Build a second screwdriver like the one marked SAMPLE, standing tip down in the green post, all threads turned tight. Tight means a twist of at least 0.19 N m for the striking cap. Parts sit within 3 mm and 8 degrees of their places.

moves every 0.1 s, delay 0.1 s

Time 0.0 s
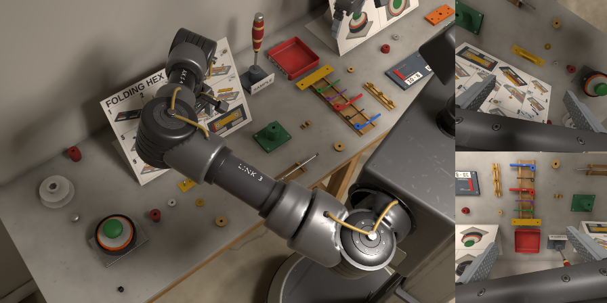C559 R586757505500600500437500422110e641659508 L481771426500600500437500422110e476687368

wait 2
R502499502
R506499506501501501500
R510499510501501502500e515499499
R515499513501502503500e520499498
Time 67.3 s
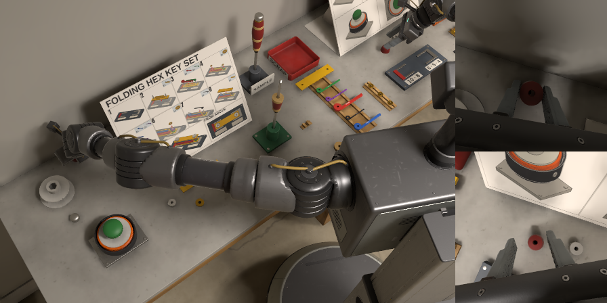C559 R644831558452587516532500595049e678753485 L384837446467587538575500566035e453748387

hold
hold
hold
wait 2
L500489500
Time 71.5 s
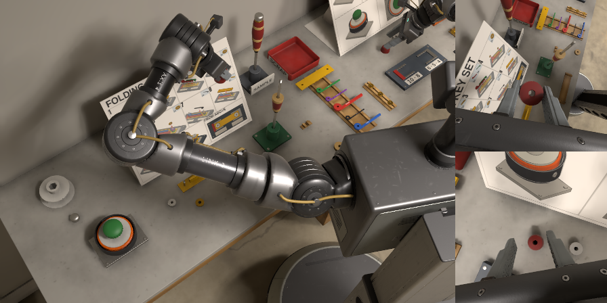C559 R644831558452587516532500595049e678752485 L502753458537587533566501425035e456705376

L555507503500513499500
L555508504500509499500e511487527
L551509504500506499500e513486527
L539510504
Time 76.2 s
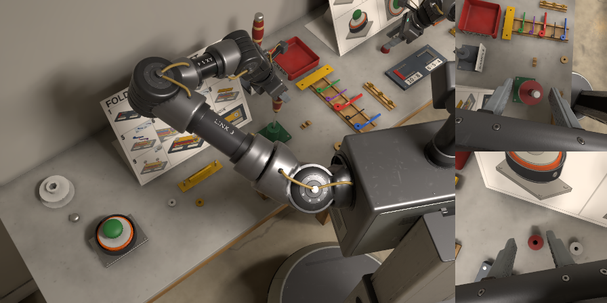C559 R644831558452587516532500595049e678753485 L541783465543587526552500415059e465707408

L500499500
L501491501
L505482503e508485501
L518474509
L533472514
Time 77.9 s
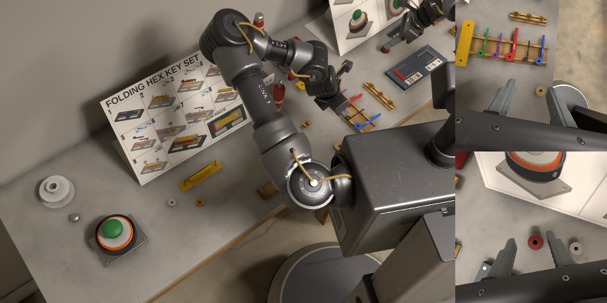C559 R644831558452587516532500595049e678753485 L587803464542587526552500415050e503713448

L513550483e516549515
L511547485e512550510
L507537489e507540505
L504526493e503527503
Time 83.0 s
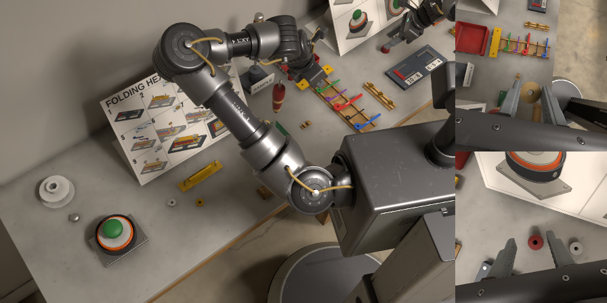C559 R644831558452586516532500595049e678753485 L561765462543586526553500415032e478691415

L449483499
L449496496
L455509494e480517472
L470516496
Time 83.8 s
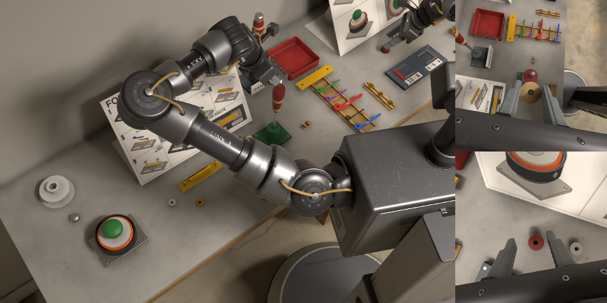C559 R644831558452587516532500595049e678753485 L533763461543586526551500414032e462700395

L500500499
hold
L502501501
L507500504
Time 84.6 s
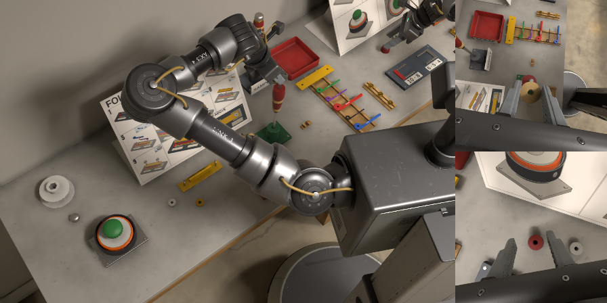C559 R644831558452587516532500595049e678753485 L537763463543587526551500414032e464698399

L507504504500500500500
L503505502
L500506500
L500506499
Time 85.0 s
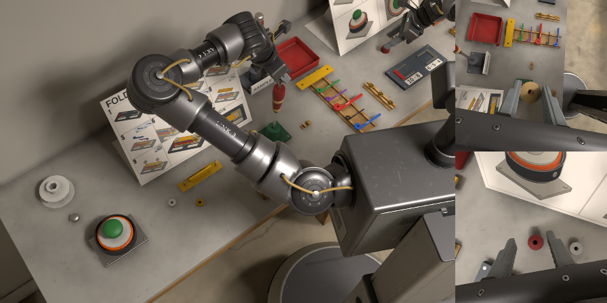C559 R644831558452587516532500595049e678753485 L541765465543587525552500414032e466698403

L500505499
L500504500
L500503500
hold
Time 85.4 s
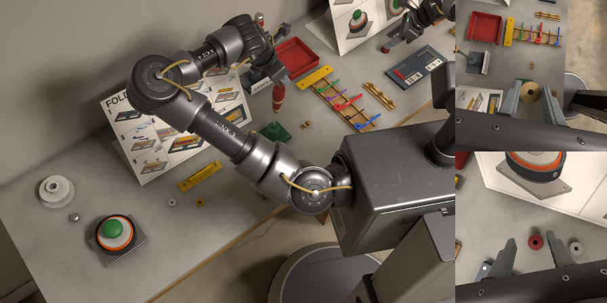C559 R644831558452587516532500595049e678753485 L541767465543587525551500414032e466699404

hold
hold
R500504501 L500505500
R500509502501500499500 L500511500
R500514502 L500517500
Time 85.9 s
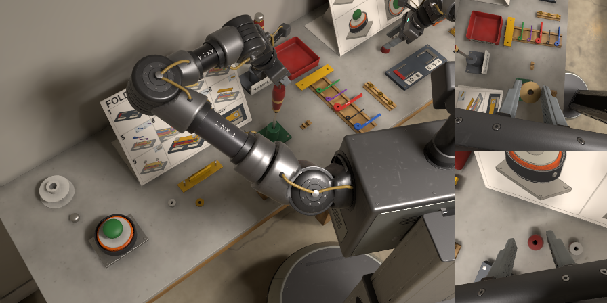C559 R644831558452587516532500595049e677753485 L541768465543587526552500414032e466700404

R500516502 L499519500e499506504
R500516501 L500516499
R500514500 L500511499
R501511500 L500506499
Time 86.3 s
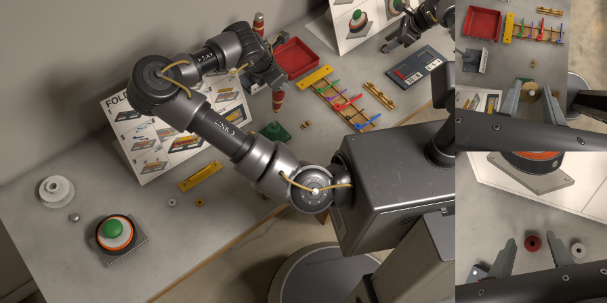C559 R644837559453587516532500595049e673757484 L541775465543587525551500414032e466702406

R500507501
hold
hold
R500500500
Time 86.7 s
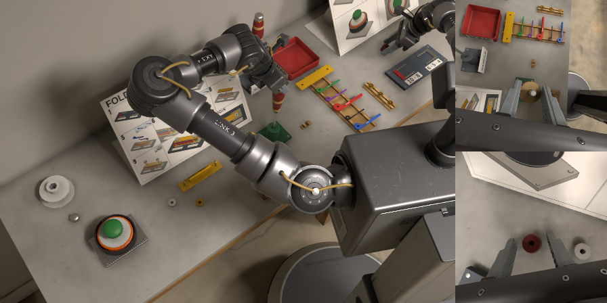C559 R644840559453587516532499595049e671760483 L541776465543587526551500414032e465703406

R500500500500500500460
R500500500500500500460
R500500500500500500460
R500500500500500500462
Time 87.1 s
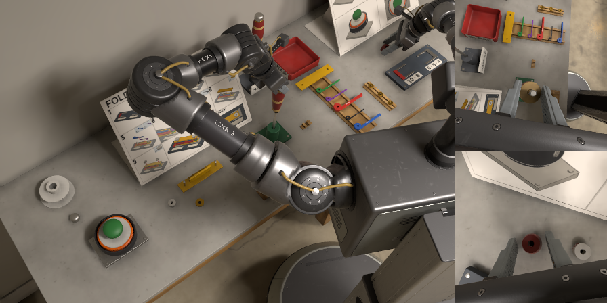C559 R644840559453587516532499595038e671760483 L541776465543586526552500414032e465703406

hold
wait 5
L500501500500500500524
hold
hold
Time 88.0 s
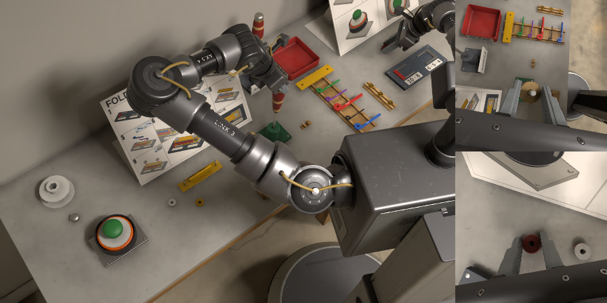C559 R644840559453587517532499595030e671760483 L541776465543586526552500414033e465703406

hold
hold
hold
R498497497 L495498498
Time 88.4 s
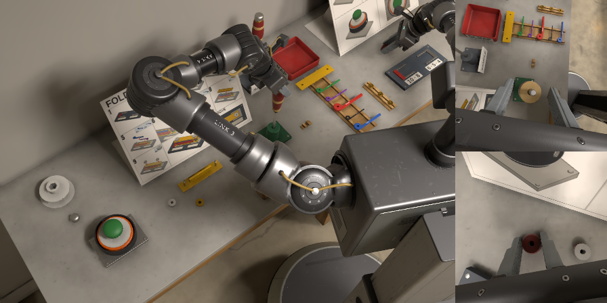C559 R644840559453587516532499595030e671760483 L541776465543587526552500414056e465703406

R494489494e522485503 L486496493
R487479487499500500500e541477503 L473496489499496501500
R480470478e551478500 L460498488499490502500
R473466471500499500500 L454502490498482503500
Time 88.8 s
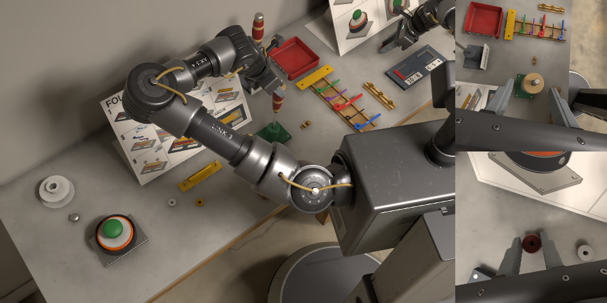C559 R642837557453587516533500595030e680755484 L535775463542587526553500415056e462704401

R470464469 L454509494497475503500
R467466466500497501500 L457516497496469504500
R465468465499496501500 L460520499496467504500e495505490
R465469465499495500500 L463522497496466503500
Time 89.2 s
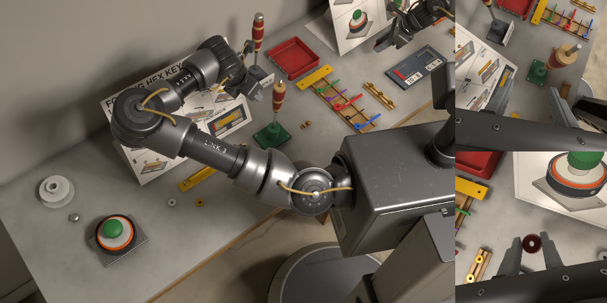C559 R630823545453587517531499595030e695749483 L517778460530589534577499436056e457709390

R464470464499495500500 L466524494496466503500e496511499
R464471464499495500500 L469526490496466502497
R464471464499494500500 L471528487496467502500
R464471464499494500500 L473528484496466501500
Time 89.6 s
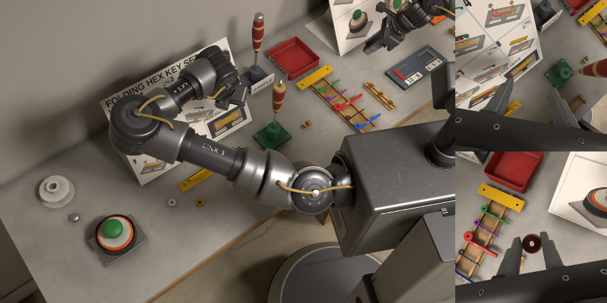C559 R616811531452587513525499597030e697744483 L504788458509592538597499477056e456713388

R465472464500494500500 L477528481495467501495
R464472464500495500500 L480527477495466500495
R464471464500495500500 L482527475496467499500e502505509
R464472464499495500500 L483526473496467499500e501503507
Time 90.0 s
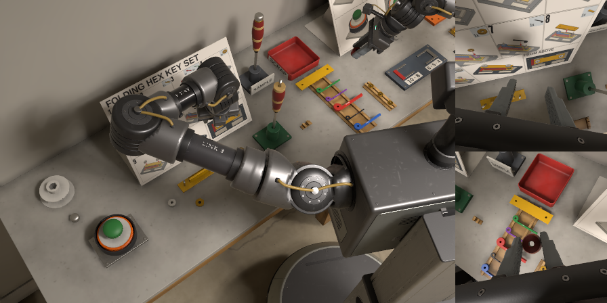C559 R602799517451587510518499598030e691739484 L494799450492594532597500524048e456716391

R464472464499494500500 L484526470496467498500
R463473463499494500500 L487525469497466498495
R463472463500494500500 L489524468497466497500
R463473463500495500500 L490523467497466497500
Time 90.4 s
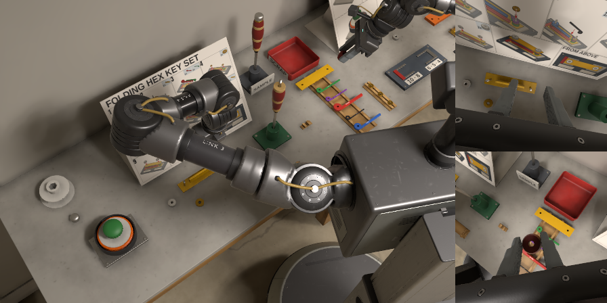C559 R587788502451587505510500599030e681732486 L487810439482596521576500565043e455719392

R463473464500495500500e468470497 L491522466497467497500
R463474464500495500500e468468495 L493521465498467497500
R463474464500495500500e465471493 L494521464499467498500
R463475463499496500500 L494522461499469499500
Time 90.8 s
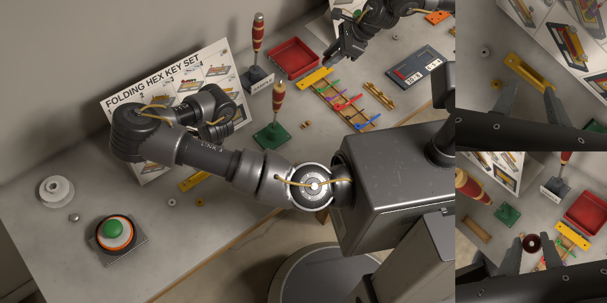C559 R572777488451587502503499600030e667722485 L484819426479597509539500592043e454724390

R462475464500497500500 L495524460500473499500
R462477465500498501500 L496523462500480499500
R463479466 L497519471500489500500
R467484471 L499513483
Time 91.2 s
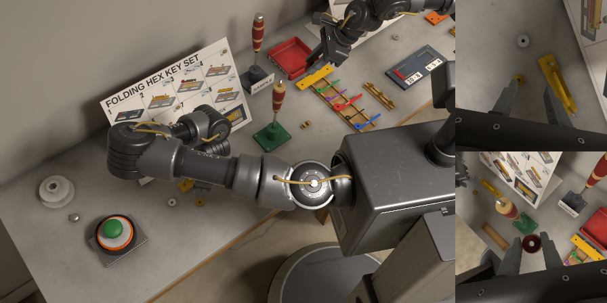C559 R557768473451587500499500600030e651713481 L482828410479598500502500600043e451731383

R475491479 L500507493500499500500
R484497489
hold
R499500499
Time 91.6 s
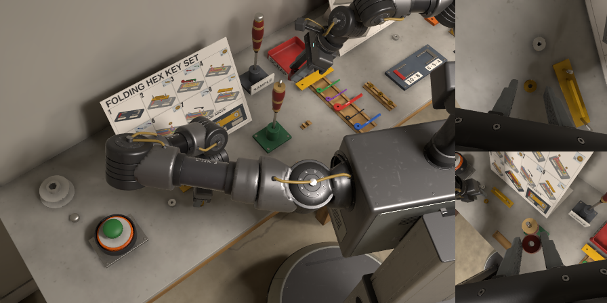C559 R546763464450587500499500600030e640709476 L481832406479598500498500600043e451733380

R501500500500499500500
hold
hold
R495500500
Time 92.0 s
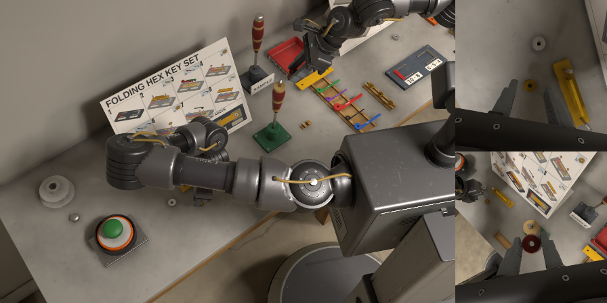C559 R546763464450587499498500600030e640709476 L481832406479598500498500600043e451733380

R490500499
R485500499
R483501499
R485501500500501500500
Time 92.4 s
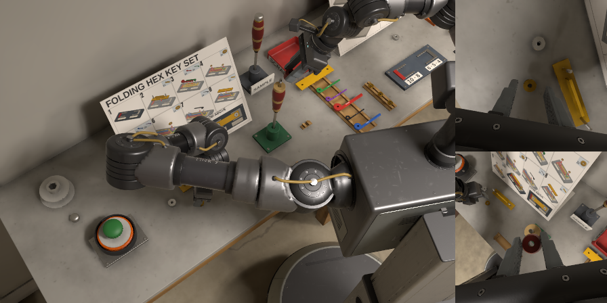C559 R542763464450587499498500600030e637709475 L481832406479598500498500600043e451733380

R490502500
R495503500
R499505500
R500506500
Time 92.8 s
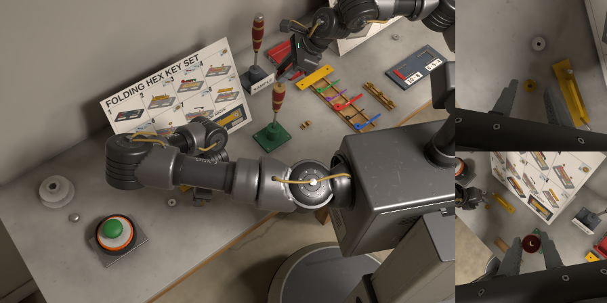C559 R538764464450587499499500600030e632709473 L481832406479598500499500600043e451733380

R501506500
R501505500
R501504500
hold
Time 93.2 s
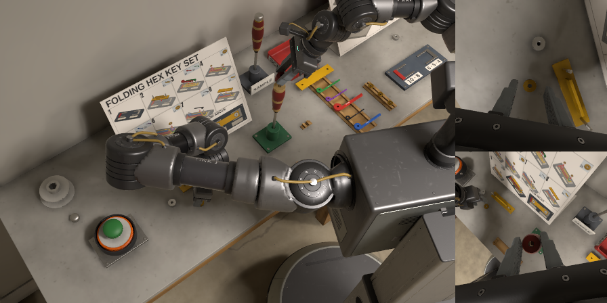C559 R538767464450587499499500600030e632711473 L481832406479598500499500600043e451733380

hold
hold
R500503500 L501504500e499506502
R500508500 L501509500e499509502
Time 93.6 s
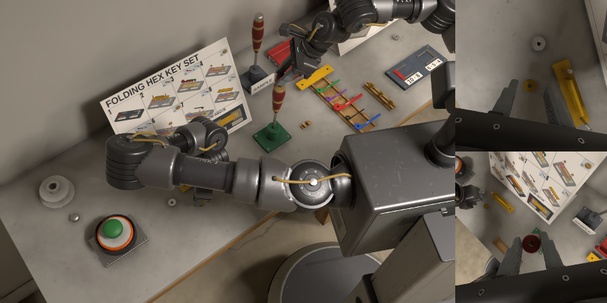C559 R538767464450587499499500600030e632712474 L481832406479598500499500600043e451733380

R500512500e499505501 L501514500e500512503
R500513500e499508502 L500516500e500513502
R500511500 L500516500e500512501
R501508500 L500515500e500510500
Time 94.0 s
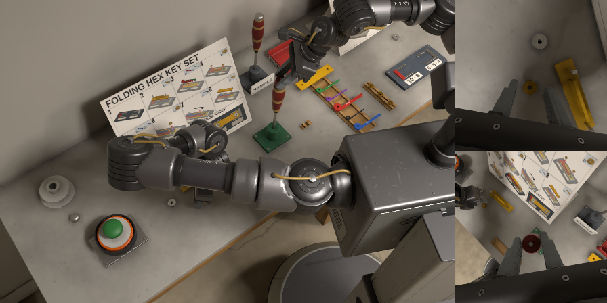C559 R538771464450587499499500600030e632714474 L481836406479598499499500600043e451738381

R501504500 L501511500e501508501
L501507500
hold
hold
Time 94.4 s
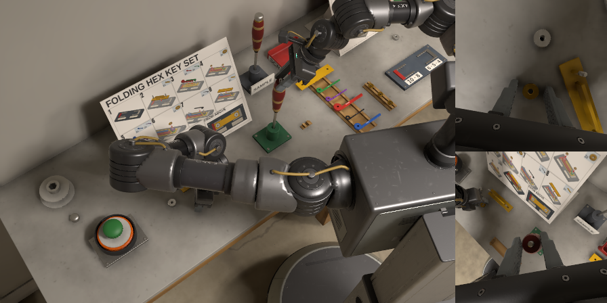C559 R538773464450587500499500600030e632716475 L481841406479598499498500600043e451741382

hold
L500500500500500500460
L500500500500500500460
L500500500500500500460
L500500500500500500460
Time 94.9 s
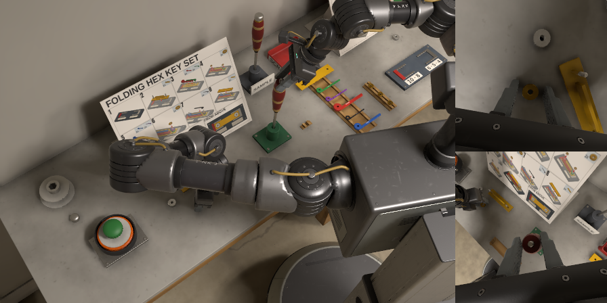C559 R538773464450587500499500600030e632716475 L481842406479598500499500600033e451741381

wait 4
R500500500500500500525
hold
hold
hold
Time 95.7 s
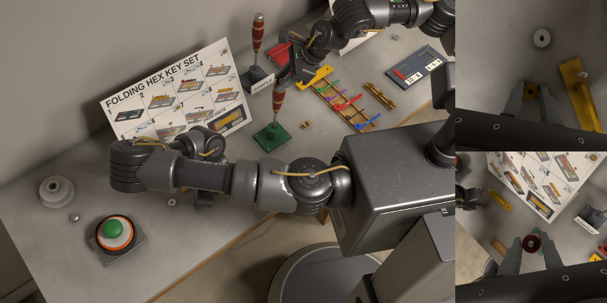C559 R538773464450587500499500600032e632716475 L481842406479598500499500600025e451741381

hold
hold
R505499500 L501494502
R512497500 L501485506
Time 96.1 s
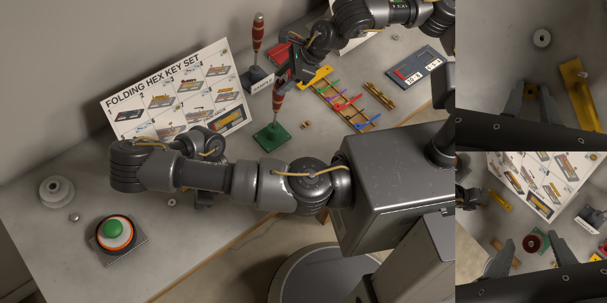C559 R538773464450587500499500600055e632716475 L481842406479598499499500600025e451741381

R523497502500500503500 L503474515500502500500
R533498505500500507500 L507465525500506500500
R538505511499500510500 L509461533499513501500
R537513518499500512500 L511460537499520501500
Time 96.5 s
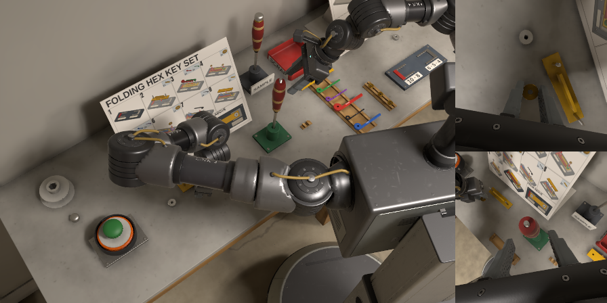C559 R547773465445584500499499600055e642717479 L483831413480598501504500600025e451737384

R529522524499500512500 L511463536499526500500e507469521
R519527528500500512500 L512465534500529500500e507469517
R511528530500500512500 L512466533500530500500e507471514
R507526531500500511500 L514466532500530500500e509472513
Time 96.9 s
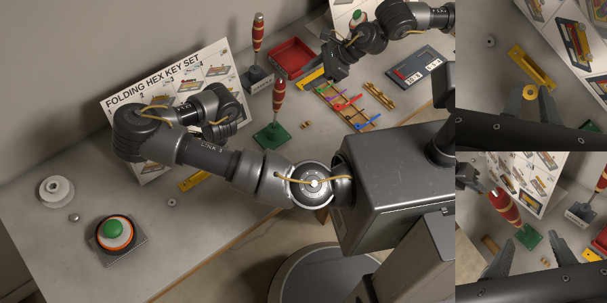C559 R558781475432573499499500600055e663732486 L488816427481598508539501592025e454726393

R504521529500500509500 L516465533500530500500e509469511
R502515522500500506500 L518465531500530500500e509473509
R501508513 L519465530500530499500e509477507
R499503505 L520465528500530499500e508478506
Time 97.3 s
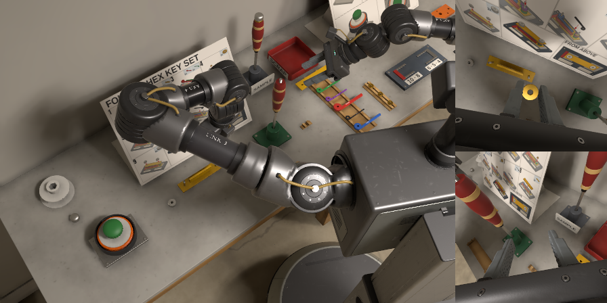C559 R559789485424566499499500600055e673746486 L494802440485598515574501568025e458714397

L521465526500530499500
L524465524500530500500
R501500500 L526465523500531500500e513474507
L528465521500530500500e516469506
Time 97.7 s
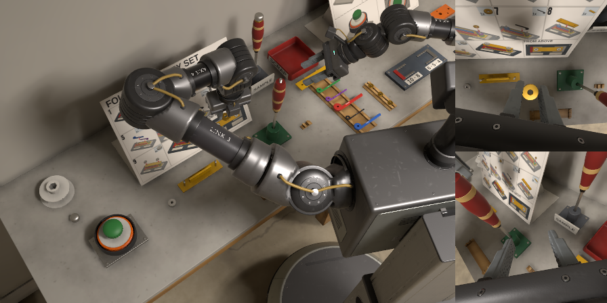C559 R559790486424565499499500600055e674747486 L503788450493598519595501532025e462706400

L529464519500530499500e516471505
L531465515500530499500e515476506
L533466512500531499500
L536467509500530500500
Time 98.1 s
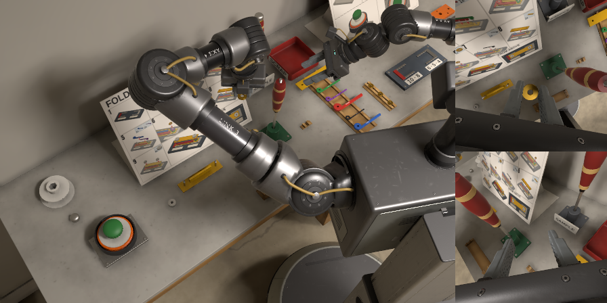C559 R559790486424565499499500600055e674747486 L515773457502598520599500490025e468694403

L540470506500527500500
L544473503500522500500
L541483502500515499500
L530496503500508499500e517490514
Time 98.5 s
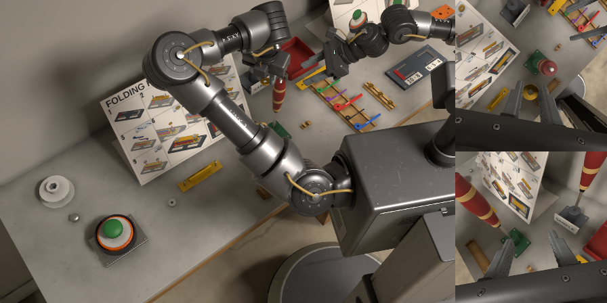C559 R559790486424565499499500600055e674747486 L531762459508598518590501456025e476686408

L516504503
L506504502500501500500
hold
hold
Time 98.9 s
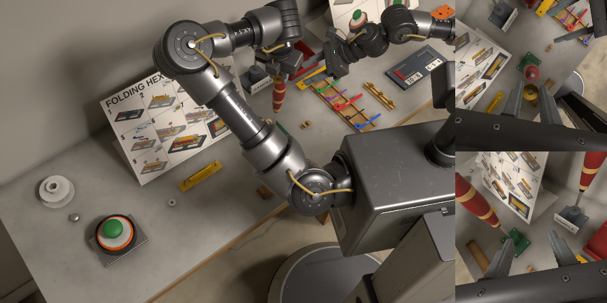C559 R559790486424565499499500600055e674747486 L537762461510598518588500452025e481683412

hold
hold
hold
L502500504
L504501508
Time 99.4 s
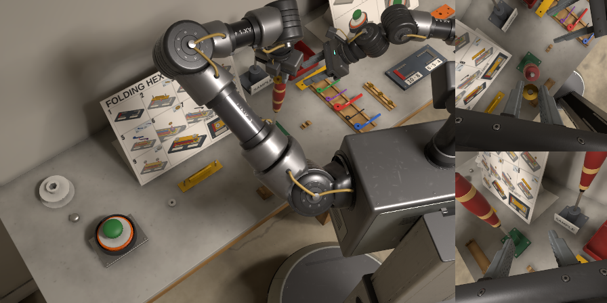C559 R559790486424565499499500600055e674747486 L537762460510598518588500452025e481683412

L506503512
L507505512
L505507509
L503508505
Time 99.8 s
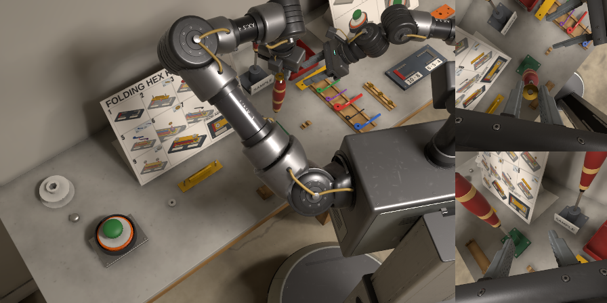C559 R559790486424565499499500600055e674747486 L539763464510598517587500452025e484684416

L501507502
L500506500
L500506500
L500506500
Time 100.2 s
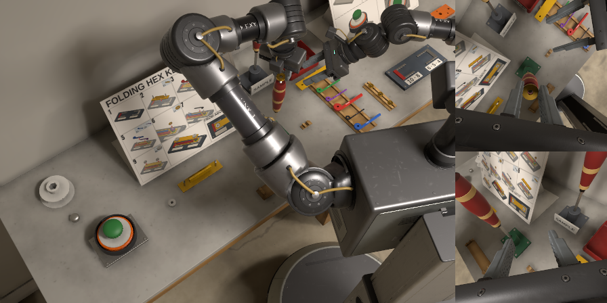C559 R559790486424565499499500600055e674747486 L540766466510598518588500452025e484685418

L500505500
L500503499
hold
hold
